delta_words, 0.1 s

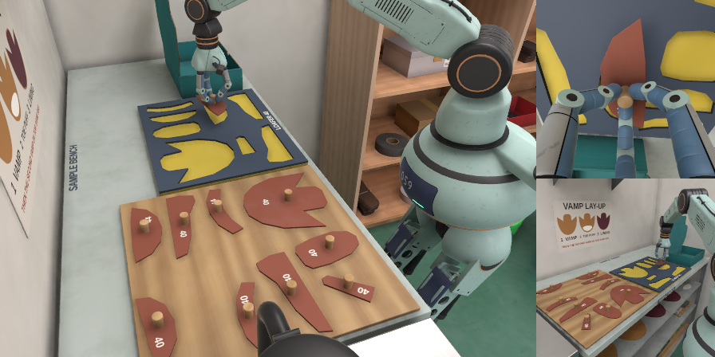R -162 544 1145, 1 100 -1, -100 1 8, 10, tips 0 -14 145, 11 6 145, -11 6 145. Base. Camera 621, 0 59 81, 100 1 0

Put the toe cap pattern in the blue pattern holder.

R right 2 down 13 away 30 cw 9 close 9t500509495i485492491m515492491 B500500500
